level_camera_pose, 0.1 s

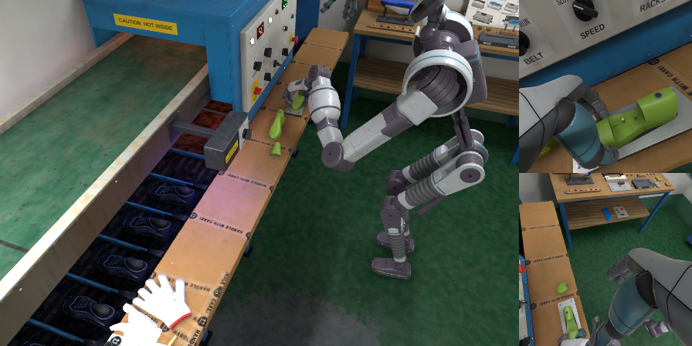R 343 784 1944, -44 90 2, 82 39 42, 119, tips 21 -14 152, 30 130 154, 6 130 155. L 191 1238 1908, 6 98 18, 94 0 -34, 52, tips 20 -19 153, 30 -93 155, 6 -92 154. Base. Camera 1274, 0 67 74, 100 0 0
R586696736456590502582539542119t500500500i500500500m500500500 L548809727506598518594500466052t500500500i500500500m500500500 B500500500

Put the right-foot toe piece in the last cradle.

L548807727506598518594500466060t500505500i500494500m500494500
